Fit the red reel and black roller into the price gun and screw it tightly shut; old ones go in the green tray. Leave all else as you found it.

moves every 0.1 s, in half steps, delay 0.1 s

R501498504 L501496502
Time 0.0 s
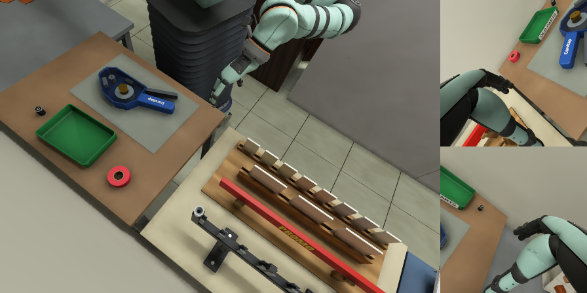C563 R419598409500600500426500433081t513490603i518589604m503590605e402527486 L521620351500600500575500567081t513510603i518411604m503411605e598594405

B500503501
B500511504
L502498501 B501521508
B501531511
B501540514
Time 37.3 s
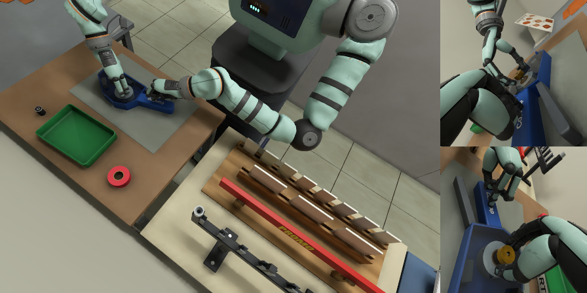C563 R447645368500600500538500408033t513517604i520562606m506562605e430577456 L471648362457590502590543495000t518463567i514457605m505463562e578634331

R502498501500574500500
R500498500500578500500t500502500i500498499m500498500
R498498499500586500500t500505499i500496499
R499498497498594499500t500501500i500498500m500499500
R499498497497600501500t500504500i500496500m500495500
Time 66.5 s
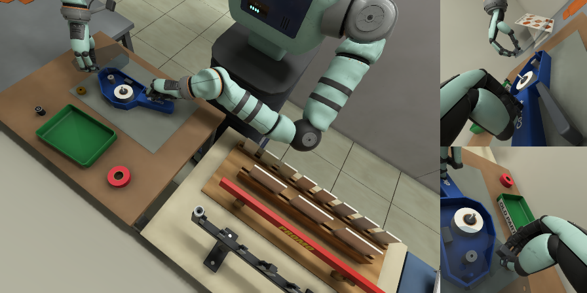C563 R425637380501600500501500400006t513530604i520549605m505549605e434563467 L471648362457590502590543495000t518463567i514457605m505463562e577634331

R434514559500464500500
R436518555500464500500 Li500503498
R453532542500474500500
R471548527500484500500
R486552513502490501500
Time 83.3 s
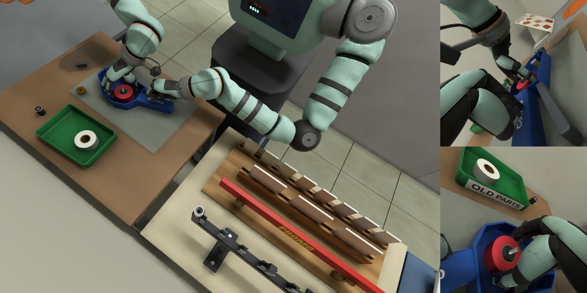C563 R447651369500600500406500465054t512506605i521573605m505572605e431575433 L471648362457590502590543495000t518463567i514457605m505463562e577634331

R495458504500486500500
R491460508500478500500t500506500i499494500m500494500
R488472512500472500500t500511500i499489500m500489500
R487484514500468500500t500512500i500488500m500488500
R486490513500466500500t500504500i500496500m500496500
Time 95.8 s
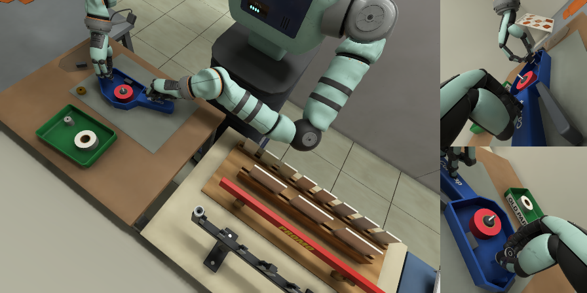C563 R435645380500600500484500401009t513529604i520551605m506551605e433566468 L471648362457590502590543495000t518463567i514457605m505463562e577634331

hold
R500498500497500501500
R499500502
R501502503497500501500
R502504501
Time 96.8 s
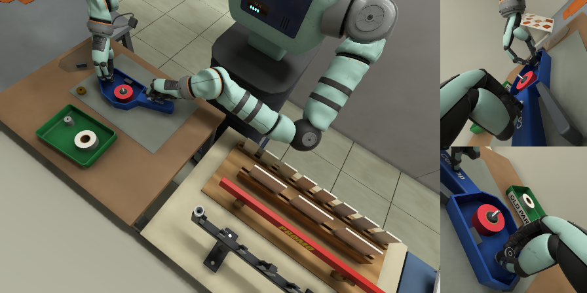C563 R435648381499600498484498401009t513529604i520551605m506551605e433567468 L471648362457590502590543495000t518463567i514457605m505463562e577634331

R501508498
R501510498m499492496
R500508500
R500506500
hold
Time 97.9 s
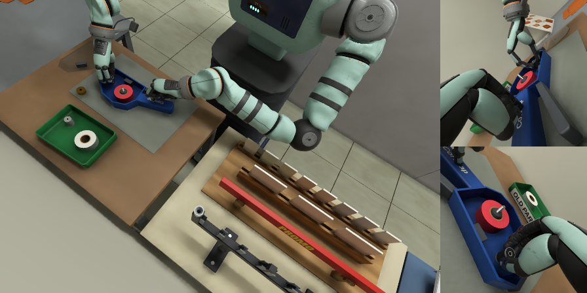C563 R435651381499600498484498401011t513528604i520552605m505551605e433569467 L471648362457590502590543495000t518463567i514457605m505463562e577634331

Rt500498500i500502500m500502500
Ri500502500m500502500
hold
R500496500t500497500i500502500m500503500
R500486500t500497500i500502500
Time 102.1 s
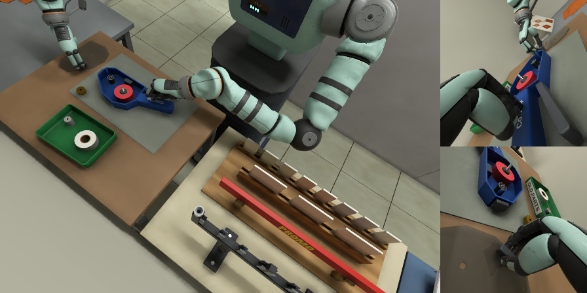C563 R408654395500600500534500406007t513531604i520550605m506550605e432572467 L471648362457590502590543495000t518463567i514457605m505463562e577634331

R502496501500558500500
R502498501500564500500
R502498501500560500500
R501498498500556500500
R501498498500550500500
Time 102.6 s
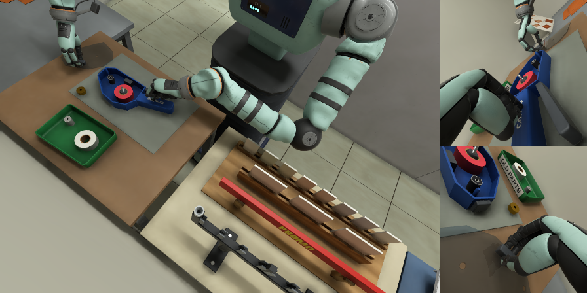C563 R408652396500600501488501401006t513531604i520550605m506550605e435566472 L471648362457590502590543495000t518463567i514457605m505463562e577634331

R503498499500544500500
R503498499500544500500
R498496499499544502500e500512507
R497496498499540502500 Li501504498
R498496499500532500500
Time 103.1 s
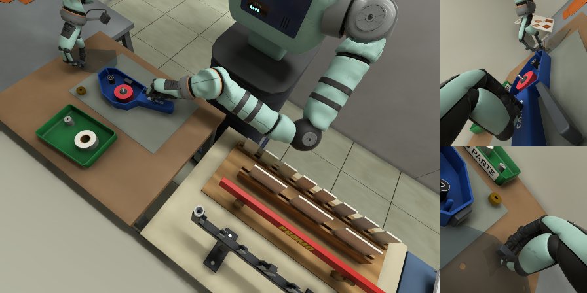C563 R408652395500600500447500415006t513530604i520549604m506550605e435565472 L471648362457590502590543495000t518463567i514457605m505463562e577634331

R500486500500518500500
R501476498t504521490i498492497m499489494
R509458492500506500500
R519444483500510500500
R538454467500518500500
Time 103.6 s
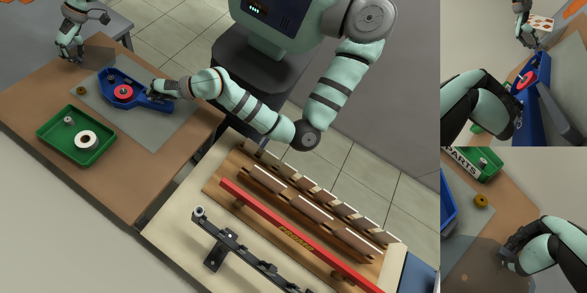C563 R409647395500600500433500425006t511530604i520548604m506551605e436564474 L471648362457590502590543495000t518463567i514458605m505463562e577634331

R557476450500528500500t506520491
R565490441500532500500 Li500503498
R565496441500534500500
R563498444500532500500
R559498451500530500500
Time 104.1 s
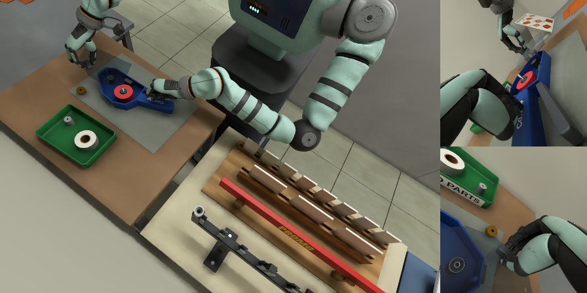C563 R423641382500600500417500445006t514531603i519550605m506549604e432565462 L471648362457590502590543495000t518463567i514457605m505463562e577634331

R549498459499522497500
R529498473500514500500 Li500502499
R515498486500508500500t510519492m498485493
Rt513519492m497483492
hold
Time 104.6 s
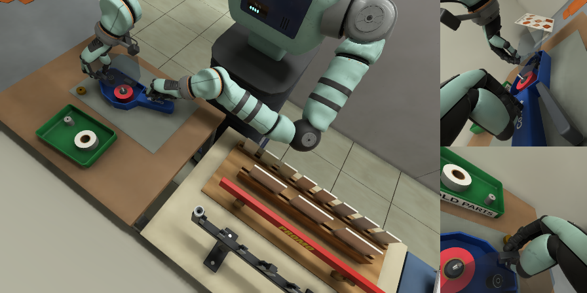C563 R434640373499600500408499460006t506532602i519547604m507553605e430567446 L471648362457590502590543495000t518463567i514457605m505463562e577634331

hold
R497494505t515519492i499495498
R497488510
R495478509
R494470506
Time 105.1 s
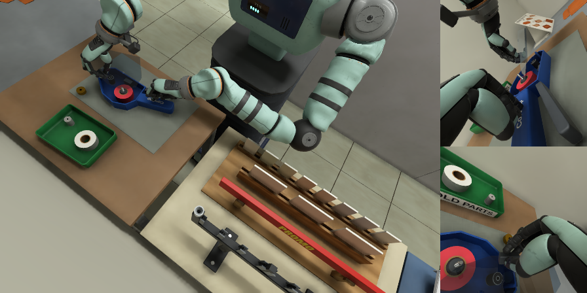C563 R434639374500600500408500460004t509533602i519545603m502553606e430566448 L471648362457590502590543495000t518463567i514457605m505463562e577634331

R496470502
R498474503t504516493i500495498
R497484501t498513495
Rt495511495i499495498m503488494
hold
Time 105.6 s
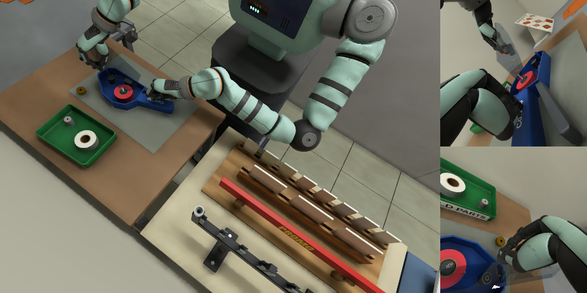C563 R434632375500600500408500461000t522537601i519544603m502548604e431563450 L471648362457590502590543495000t518463567i514457605m505463562e577634331

Rt493513495i499494498m502488494
hold
Rt491513495
L501518498
Rt489513494m500487493 L505508496
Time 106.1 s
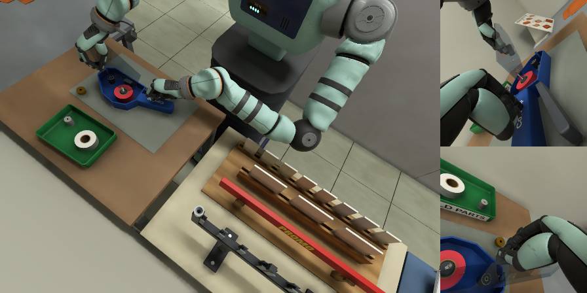C563 R433632375500600500408500461000t523537602i519544603m505548605e431563451 L471648362457590502590543495000t518463567i514457605m505463562e577634331

L508496493
L511478493506494497500i501504498
Rt488515493m497487493 L514464496514488496500
L511466502520482498500
Rt497520491i499495498m496487493 L504476505522480499500i499497501
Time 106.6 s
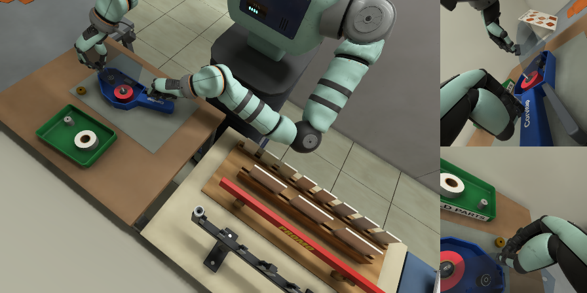C563 R433632375500600500408500461000t515533604i519542603m508548605e431563451 L473644360459591505591541502000t518463567i515462604m505463562e578634330

Rt501519492m498486492 L500484504521478500500
L500488504522478501500i500499501
Rt504518492m502484491 L500490504521478503500i500499500
L500490504521478503500i500499500e498510520
L500490504520478505500e499500506
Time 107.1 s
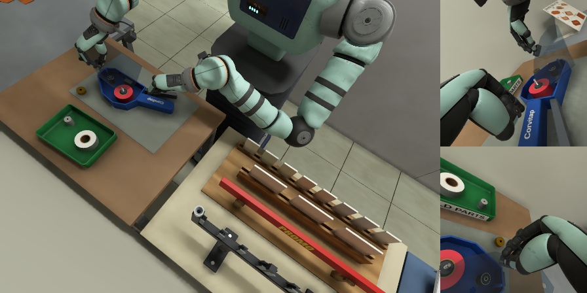C563 R433632375500600500408500461000t509534603i518538601m502548605e431563451 L473640362456589515588538529000t518463567i515461604m505463562e577640338

L501490503521478508500e500502504
Rt504519491m499485492 L501490505521478508500e500504504
Rt505521490m499488494 L501490505521480508500e499504506
L501490505520480509500e500506507
L501490505519478511500e499506509
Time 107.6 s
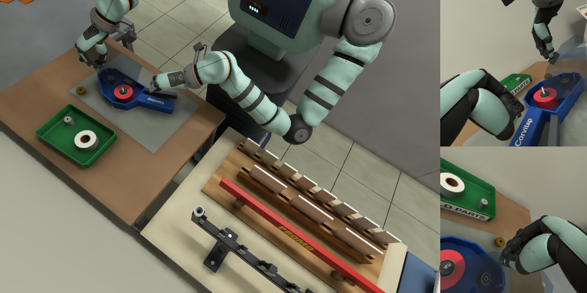C563 R433632375500600500408500461000t510534603i518538601m503548605e431563451 L472638363447582523577534554000t518463567i515460604m505463562e576640340

L501488505518478513500e499508513
L501488505518480513500e499516525
L500490507518480513500e501524538
Rt505520491m497486493 L500490507517478515500e502524545
L501490505516478516500
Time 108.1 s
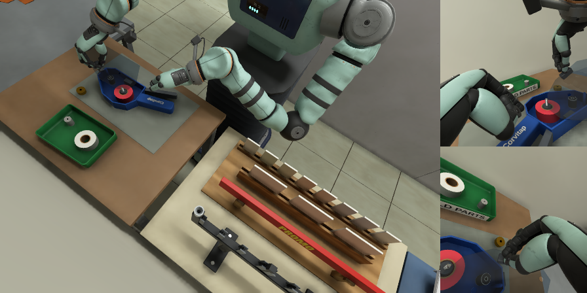C563 R433632375500600500408500461000t510534603i518539602m507549605e431563451 L471635365434570525560530574000t518463567i515460604m505463562e577645346

L503492506515478518500
L502492508513478517500
L500490507513480517500
L500492507510482515500
L501494505506486513500
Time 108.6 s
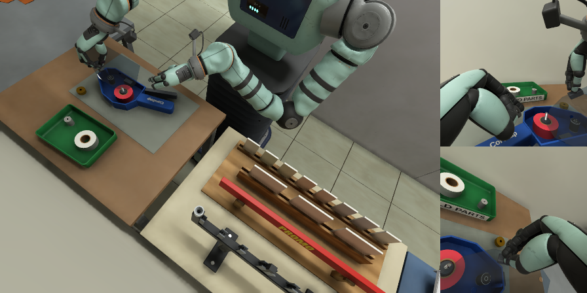C563 R433632375500600500408500461000t510535603i518539602m506549606e431563450 L470632366419555519539526588000t518463567i515460604m505463562e578651359

hold
L502496501501498503500
hold
Rt507520491i499497499m498484492
hold
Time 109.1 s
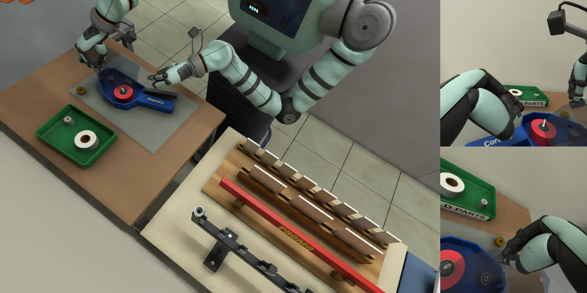C563 R433633375500600500408500461000t510535603i518539602m506549606e431563450 L470632367415550515531526591000t518463567i515460604m505463562e578652364

Rt506520490m499486493
L504496500
hold
L504496500
hold
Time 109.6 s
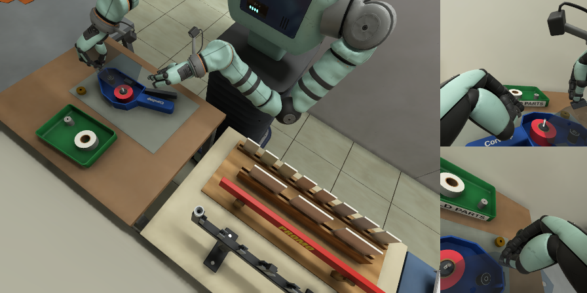C563 R433633375500600500408500461000t510535603i518538602m503550606e431563450 L470631367415550515531526591000t518463567i515460604m505463562e578652364

hold
Li500502500
Lt499500506i499494502m500500503
Lt498507525i500478504m499498517
Rt505520491m501485493 Lt496527536i502462502m499481535
Lt496543529i505461499m500454538
Lt497539514i504475498m501455526
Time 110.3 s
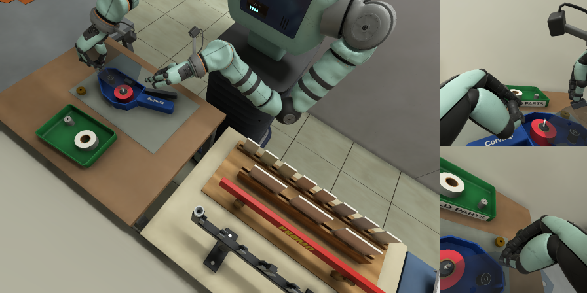C563 R433633375500600500408500461000t510535603i518538602m503550606e431563450 L470631367415550515531526591005t516469590i514441608m504461580e578652364

Lt499526501i504484496m501468508
Lm501484500
Lt500505499m500491500
Lm500494500
Lm500498500
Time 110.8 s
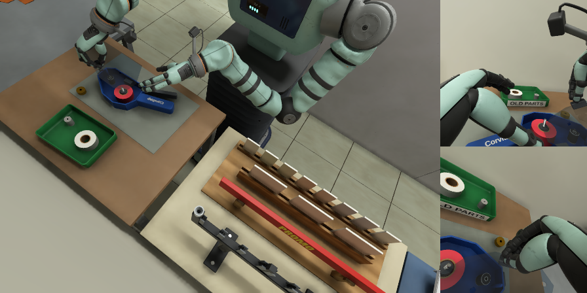C563 R433633375500600500408500461000t510535603i518538602m503550606e431563450 L470631367415550515531526591081t513509604i520411604m505413605e578652364

hold
hold
R498502503 Li500501501
R494510506
R491518508 Li500500501
R488524509
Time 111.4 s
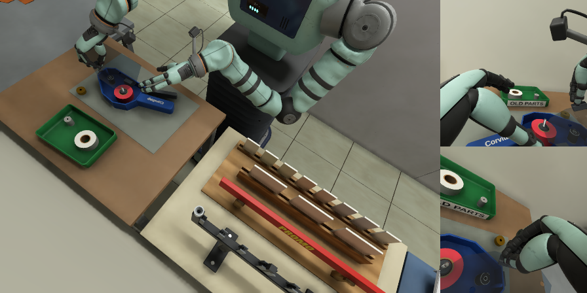C563 R432634376500600500408500461000t510535603i518538602m502550607e431563451 L470631367415550515531526591081t513510603i520411604m505411605e578652364

R491524508
R492522507
R494520506
R497514505
R499506502t504509495i500499499m501494496
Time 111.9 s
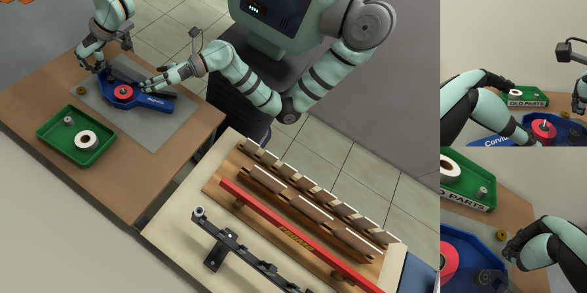C563 R429642378500600500408500461000t510541601i518540602m503544604e430567452 L470631367415550515531526591081t513510603i520412605m505411605e578652364

R502500501t503496500i501507501m502502499
Rt502485503i502513503m502510501
Rt502484503i502513502m501511501
Ri501509502m501508502
Rm501504500
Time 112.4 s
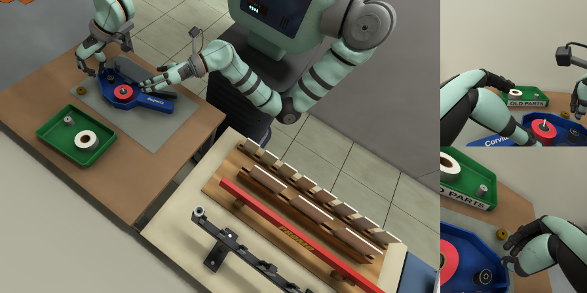C563 R428642378500600500408500461012t512528604i520552605m505553605e430567452 L470631367415550515531526591081t513510603i520412605m505411605e578652364

hold
Rm500501500
R502490501500498500500t500498500i499502500m500502500
R502482501500494500500
R502482504500486500500m500501500
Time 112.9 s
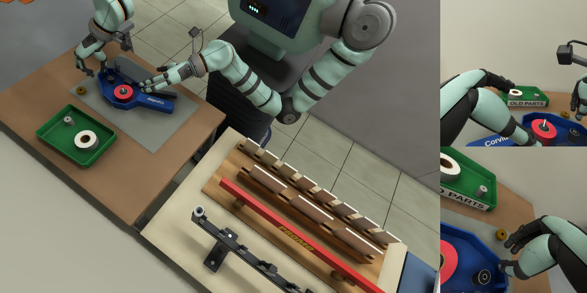C563 R428641378500600500408500460020t513524604i520556606m505556605e430567453 L470631367415550515531526591081t513510603i520412605m505411605e578652364

R501486505500476500500
R501490505500470500500
R501492505500468500500
R500494504500472500500
R501494503500480500500
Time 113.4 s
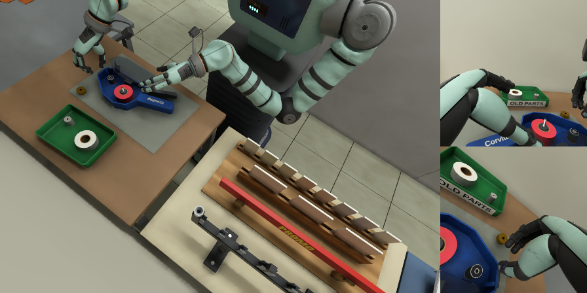C563 R428639379500600500421500438021t513523604i520557606m505557605e432565460 L470631367415550515531526591081t513510603i520412605m505411605e578652364

R502494501500488500500
hold
R503496502
hold
hold
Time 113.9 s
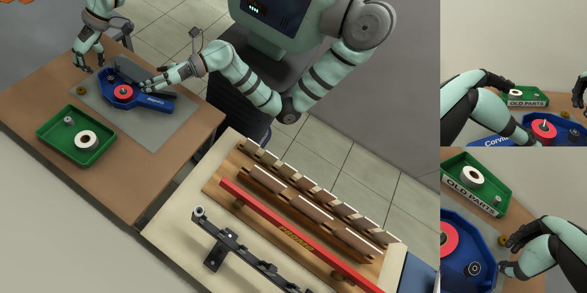C563 R428639379500600500426500433021t513523604i520557606m505557605e432565463 L470631367415550515531526591081t513510603i520412605m505411605e578652364

hold
hold
R504496500
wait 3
B493500500
B481500500
B472500500
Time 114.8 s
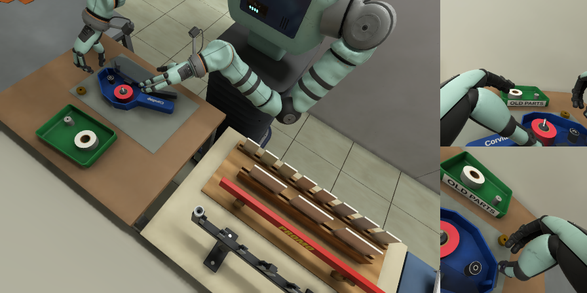C563 R428639380500600501426501433021t513523604i520557606m505557605e433565464 L470632367415550516531525592081t513510603i520412605m505411605e579652365

B473500500
B484500500
hold
hold
hold
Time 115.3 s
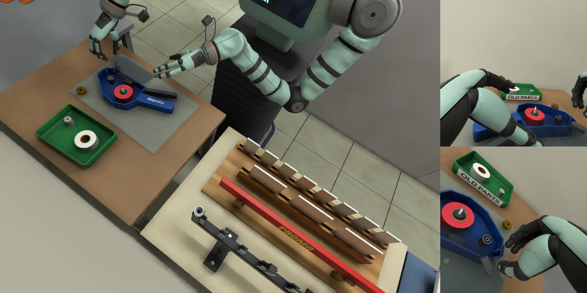C563 R436637391499600500426499433021t513523604i520557606m505557605e439565472 L478630378414549515531527591081t513510603i520412605m505411605e585652373

hold
hold
hold
hold
R499500497
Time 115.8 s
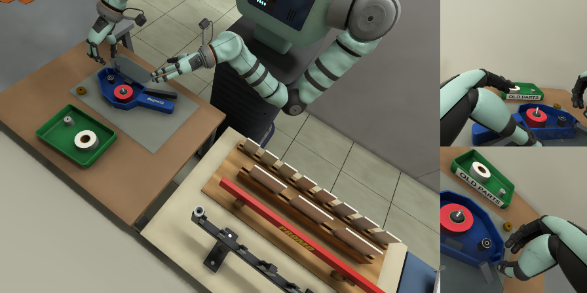C563 R435638389500600500426500433021t513523604i520557606m505557605e439565472 L477631377414550515531526591081t513510603i520412605m505411605e585652373

hold
hold
Lt509495502i501495498m500498500
Lt535473499i501486493m500489498
Lt550447486i502474484m499478494
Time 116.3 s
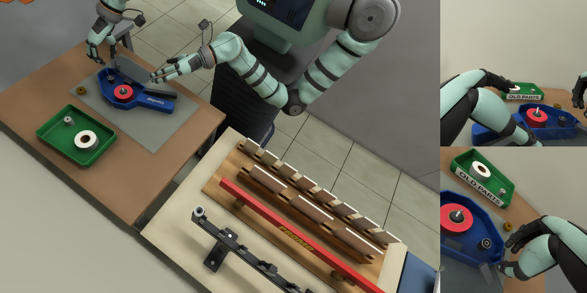C563 R434639388500600500426500433021t513523604i520557606m505557605e439565472 L477631376415550515531526591081t515510604i520412605m505410606e584652373

Lt539427469i502474481m499469486
Lt503425460i502479482m499475486
Lt484448470m499486490
Lt485478487i500496496m499492492
Lt493496499i498502502m499498498
